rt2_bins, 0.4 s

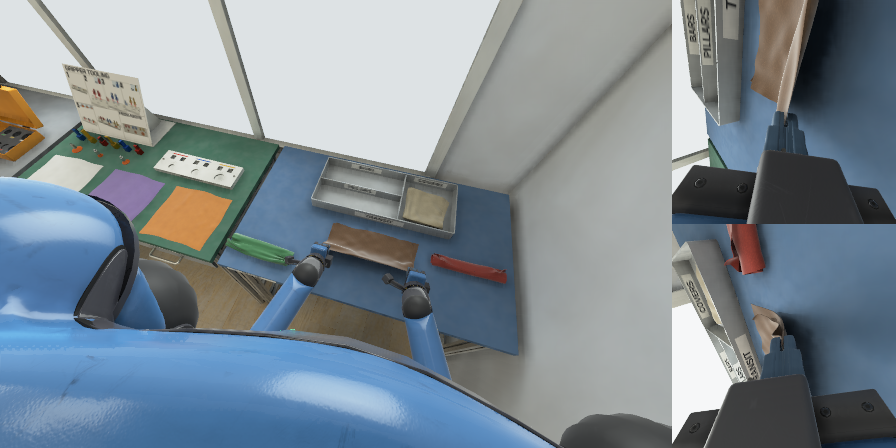R 465 -140 55, 74 0 -67, -67 0 -74, 3. L 464 172 57, 74 0 -67, -67 0 -74, 3. Base. Camera 94 20 898, 49 15 -86, 29 -96 0

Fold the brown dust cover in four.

0 109 128 115 128 124 128 255 110 128 115 128 123 128 249 128 128 128
